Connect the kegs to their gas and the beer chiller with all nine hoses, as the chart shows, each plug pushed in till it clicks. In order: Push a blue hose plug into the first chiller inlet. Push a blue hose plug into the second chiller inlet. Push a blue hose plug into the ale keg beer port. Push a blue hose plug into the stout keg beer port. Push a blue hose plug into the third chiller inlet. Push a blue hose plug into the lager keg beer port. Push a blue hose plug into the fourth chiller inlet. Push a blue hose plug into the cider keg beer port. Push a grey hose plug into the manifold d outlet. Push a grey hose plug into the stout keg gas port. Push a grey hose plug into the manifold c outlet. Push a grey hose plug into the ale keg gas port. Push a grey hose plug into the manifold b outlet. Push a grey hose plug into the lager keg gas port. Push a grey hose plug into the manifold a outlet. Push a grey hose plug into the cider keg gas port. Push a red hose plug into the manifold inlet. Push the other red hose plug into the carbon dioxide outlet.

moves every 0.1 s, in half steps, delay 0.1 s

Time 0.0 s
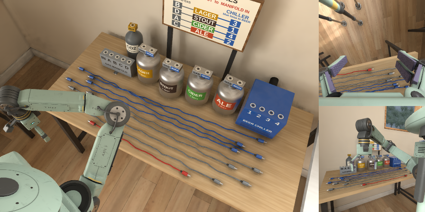C559 R375740360500600500426500568120e462706361

hold
E490493
E468477
E445460
E434452
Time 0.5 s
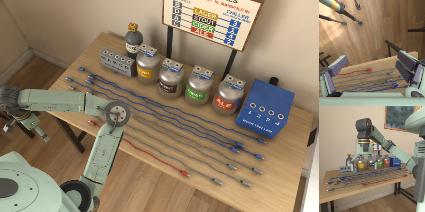C559 R375740360500600500426500568120e462706361

E446461
hold
hold
hold
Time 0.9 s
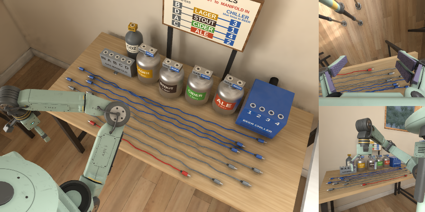C559 R375740360500600500426500568120e462706361

hold
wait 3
B501498501
B503494503
B507488506
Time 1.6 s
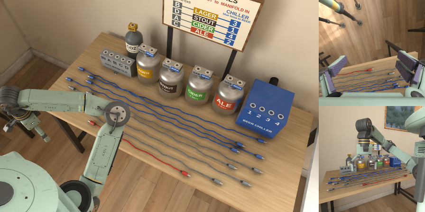C559 R375740360500600500426500567120e462706361

B510483509
B513478513
B516472516
B518468517
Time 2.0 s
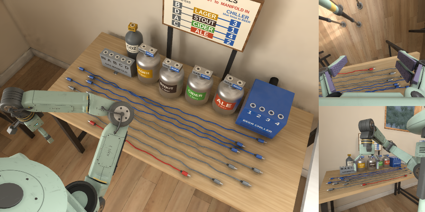C559 R380740358500600500425500566120e466706362

B520465519
B523462521
B524459523
B525457523
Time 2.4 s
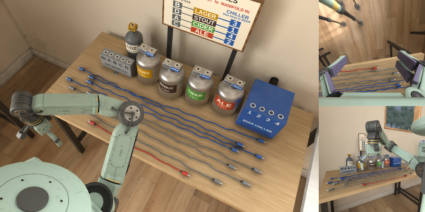C559 R390740354500600500421500561120e476706362

B526456524
B526456524
B526456524
B524458523
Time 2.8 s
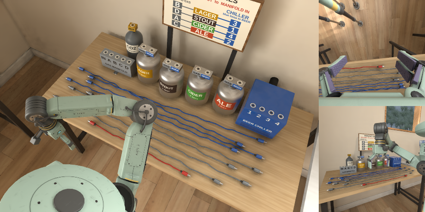C559 R403740349500600500417500556120e488706364

B524460523
B522462522
B521465519
B518469516
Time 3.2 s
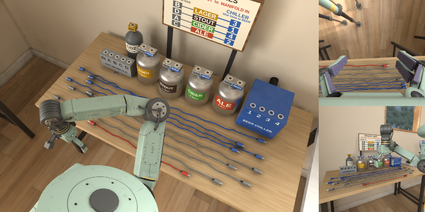C559 R416740346500600500413500550120e501706366

B515473514
B512478513
B509484510
B506490506
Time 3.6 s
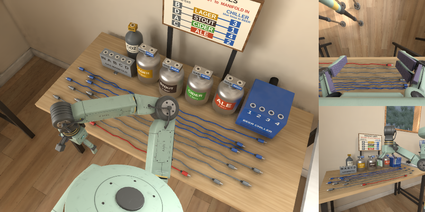C559 R424740344500600500411500547120e507706367

B503495502
hold
hold
hold
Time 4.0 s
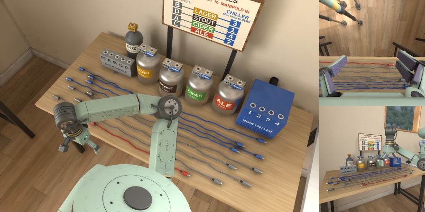C559 R426740344500600500411500546120e508706368

hold
R504492500485514501460
R510484497470532500460
R526480498461546498460
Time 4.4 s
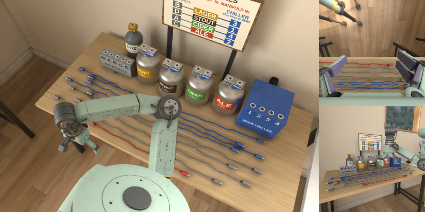C559 R426739343500600494414503551119e510707368

R544478497457554495460
R564480501458558493460
R579484504461560491460
R592490508469560492460
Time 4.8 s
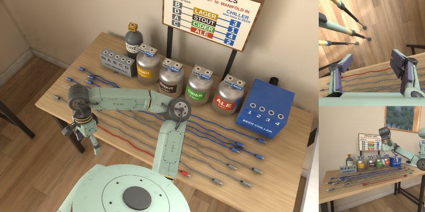C559 R434735343496595469436521574093e521710367

R602496510475562491460
R608500512482562491460
R612504516486562491463
R617508518492562493500
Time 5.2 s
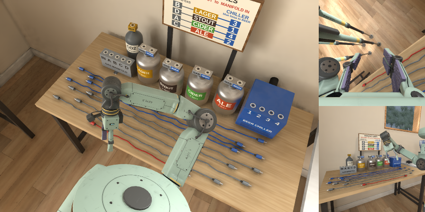C559 R454734345484588456474539588056e546715357

R617512518496558493500
R620512519503558492500e602516375
R620512519507556492500e585514370
R625514518511554490500e574518365
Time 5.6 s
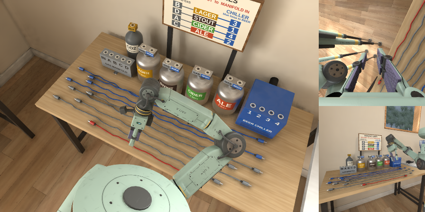C559 R478736349469588463515543589028e571720334

R625516518512552489500e555514368
R625516518514550488500e541492350
R628516517516548487500e528492355
R629516514519544485500e511486357
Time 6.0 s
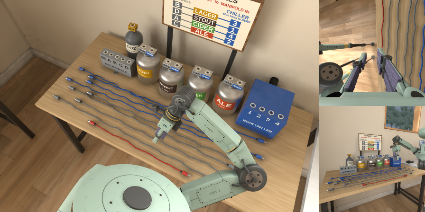C559 R505739353464592484551534579028e584722305

R632518515521540484500e500490369
R635518513520536483500e495502387
R634516511519532481500
R639518511518528479500e485498415
